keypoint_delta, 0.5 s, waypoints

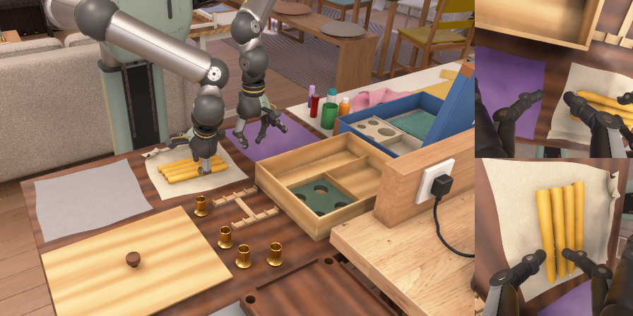R -104 655 968, -17 91 38, -38 -42 83, 22, tips 0 -20 144, 23 101 130, 0 19 147, -23 100 132. L 42 615 1021, 0 100 0, -79 -1 -61, 28, tips 0 23 145, 23 -102 129, 0 -22 147, -23 -103 129. Base. Camera 1505, 0 55 84, 100 0 0

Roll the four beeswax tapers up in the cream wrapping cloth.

R501523497502502496498499503t500499500i500501499m500500499r500504496 L500500500496500497504500502t500500500i500500500m500499500r500500500 B500500500
